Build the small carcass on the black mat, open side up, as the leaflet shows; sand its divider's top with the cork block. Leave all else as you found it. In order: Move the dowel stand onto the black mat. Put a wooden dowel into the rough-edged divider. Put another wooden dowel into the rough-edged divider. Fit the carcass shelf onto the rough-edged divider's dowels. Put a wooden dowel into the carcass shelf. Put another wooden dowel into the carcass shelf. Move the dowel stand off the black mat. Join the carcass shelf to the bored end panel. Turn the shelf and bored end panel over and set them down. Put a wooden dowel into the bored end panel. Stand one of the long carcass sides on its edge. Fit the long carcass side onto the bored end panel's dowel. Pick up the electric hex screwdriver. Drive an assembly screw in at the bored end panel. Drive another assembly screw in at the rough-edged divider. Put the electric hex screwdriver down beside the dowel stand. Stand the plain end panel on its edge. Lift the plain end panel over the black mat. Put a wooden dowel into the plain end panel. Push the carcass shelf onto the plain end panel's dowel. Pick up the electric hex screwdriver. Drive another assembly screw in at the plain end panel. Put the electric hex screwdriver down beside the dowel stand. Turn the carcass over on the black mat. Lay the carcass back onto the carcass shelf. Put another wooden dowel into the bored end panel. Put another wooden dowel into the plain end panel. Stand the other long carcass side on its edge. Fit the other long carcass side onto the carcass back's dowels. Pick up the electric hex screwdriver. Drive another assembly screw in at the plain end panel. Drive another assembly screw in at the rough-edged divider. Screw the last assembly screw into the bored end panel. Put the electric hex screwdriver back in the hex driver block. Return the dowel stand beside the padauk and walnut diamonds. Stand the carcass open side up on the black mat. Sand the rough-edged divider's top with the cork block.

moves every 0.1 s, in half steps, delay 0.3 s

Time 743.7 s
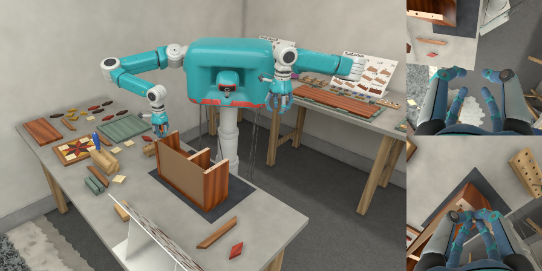C531 R444678551500600500571500571009t500490623i511500623m500512622r489500622e386611592 L569626509500600500490500600039t500526623i527500623m500474623r473500623e638590526

R500486500t500498501i502500501m500501501r499500501
R500476500
R501474502t500498501r499500501
R503478505t500503501i497500501m500497501r502500501
R504486507t500504500i495500500m500496500r504500500
R505494505t500505500i495500500m500495500r505500500
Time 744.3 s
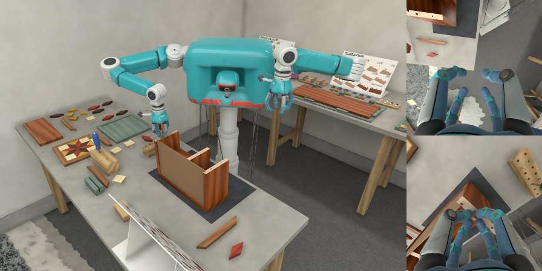C531 R445675551500600500571500571013t500487623i513500623m500514623r487500622e386609592 L569626509500600500490500600039t500526623i527500623m500474623r473500623e638590526

R503498503t500505500i494500500m500494500r505500500
R501500502t500505500i494500500m500495500r505500500
R499504502t500505500i494500500m500494500r505500500
R499510502t500503499i495500498m500496498r504500498
R499516502t500506497i491500495m500491496r508500496
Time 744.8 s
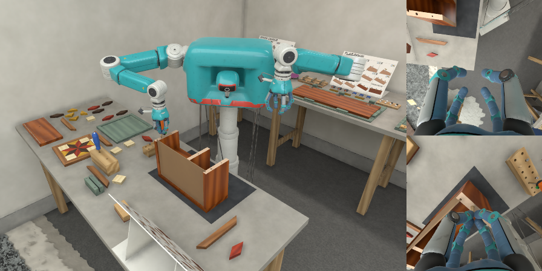C531 R446673552500600500571500570003t500492624i509500624m500509624r491500624e386609592 L569626509500600500490500600039t500526623i527500623m500474623r473500623e638590526

R501528502t500509495i486500491m500486492r513500492
R501534502t500509495i485500491m500486492r514500492
R501536502t500509495i484500490m500485491r515500491
R501536504t500509495i483500489m500484490r516500490
R503536505t500509495i481500488m500483489r518500489
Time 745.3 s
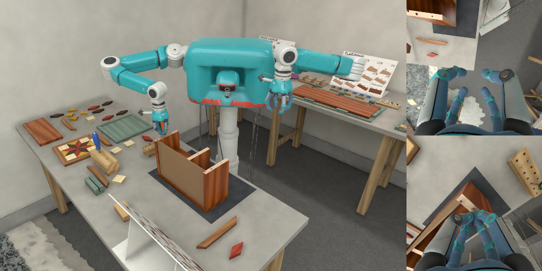C531 R445676551499600499571501570000t500496622i507500624m500507624r493500624e386610592 L569626510500600500490500600039t500526623i527500623m500474623r473500623e638590526

R503534505t500510495i480500488m500482489r519500489
Rt500506498i485500492m500487493r514500493
Rt500504499i489500494m500490495r510500495
hold
Rt500505498i487500493m500489494r512500493
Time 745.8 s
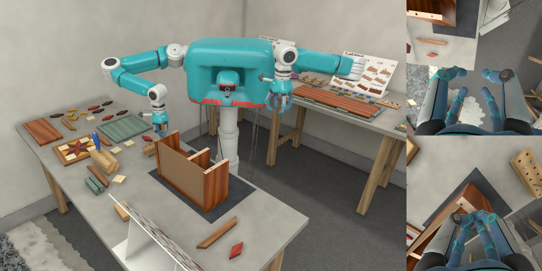C531 R445678551499600498571502570000t500497621i507500624m500505623r492500624e386611592 L569626510500600500490500600039t500526623i527500623m500474623r473500623e638590526

Rt500506498i486500492m500488493r513500492
Rt500504499i488500494m500491495r511500494
R503534505
R503536505
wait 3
R491502512502496499500t500502500i494500497m500495497r506500497
R476478523500492500500t500499500i501500500m500500501r501500500
R448502542498484499500t500496500i505500500m500506500r497500500
R429544568500476500500t500487501i511500499m500512500r491500498
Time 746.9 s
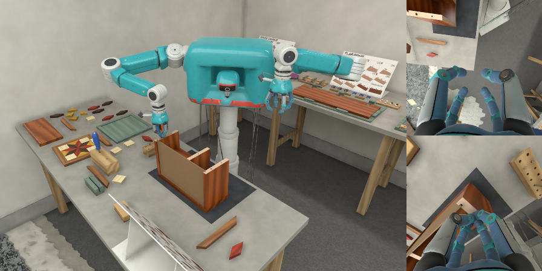C531 R444678551500600499570501571000t500496622i506500624m500505623r492500624e386610593 L569626510500600500490500600039t500526623i527500623m500474623r473500623e638590526

R424566579500472500500r491500498
R428570578501470498500t500490501i507500499m500508499r493500499
R440576581502464501500m500504500
R458578590502456501500
R481578598500450500500m500501500
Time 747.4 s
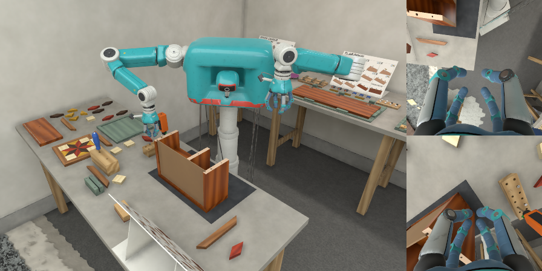C531 R426689568500600498553501585019t500484623i517500623m500516623r483500623e381602615 L569625510500600500491500600039t500526623i527500623m500474623r473500623e638590526

R499574599500448500500
R509562585501454498500
R508548564501464498500
R503526536500480500500
R501506513
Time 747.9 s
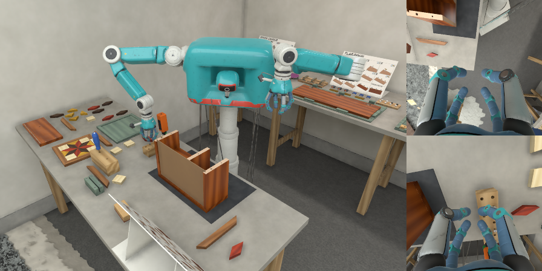C531 R421710593501600500510500599022t500482623i518500623m500518623r482500623e381605625 L569626510500600500490500600039t500526623i527500623m500474623r473500623e638590526

hold
hold
R500526500
R502552501
R501550502
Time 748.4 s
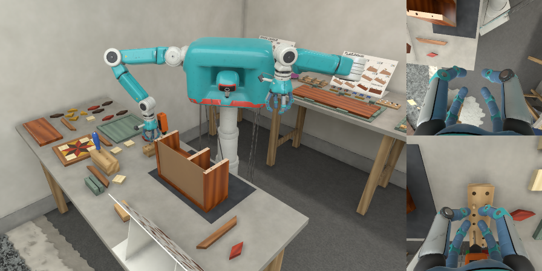C531 R422714597500600500501500600022t500482623i518500623m500518623r482500623e381607626 L569626509500600500490500600039t500526623i527500623m500474623r473500623e638590526

R500536500
R500518500
hold
R499500502t500503500i496500500m500496500r504500500
Rt500504500m500495500r505500500
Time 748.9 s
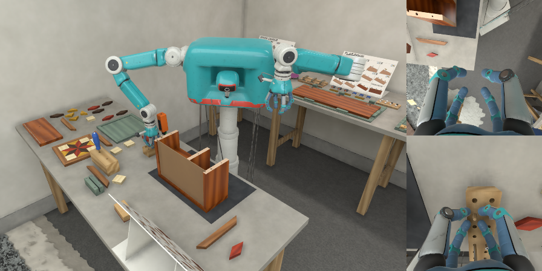C531 R422724597501600500502500600022t500482623i518500623m500518623r482500623e382617625 L569626509500600500490500600039t500526623i527500623m500474623r473500623e638590526

Ri495500500
R499500502t500504500i495500500m500495500r505500500
Rt500504500i495500500m500495500r505500500
Rt500504500i495500500m500495500r505500500
Rt500504500i499500500m500495500r505500500
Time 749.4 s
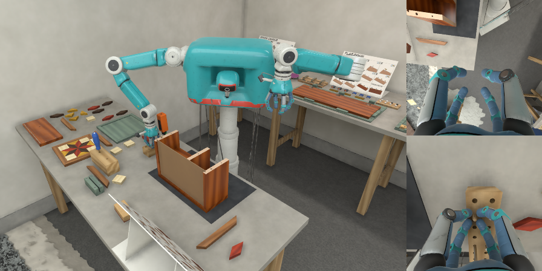C531 R422724597501600500502500600013t500486623i514500623m500513623r486500623e382617625 L569626509500600500490500600039t500526623i527500623m500474623r473500623e638590526

Rt500504501i501500500m500495500r505500500
Rt500499500m500499500r505500500
Rt500504498i493500497m500493497r507500497
Rt500514491i479500487m500479486r520500486
Rt500523484i468500476m500469474r529500475
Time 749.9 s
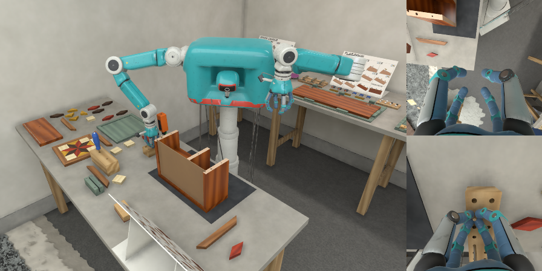C531 R422724597500600500502500600005t500490624i512500623m500509624r492500624e382617625 L569626509500600500490500600039t500526623i527500623m500474623r473500623e638590526

Rt500524481i466500471m500467469r531500470
Rm500468471r530500473
Rt500523482m500469472r528500475
Rt500522483
hold
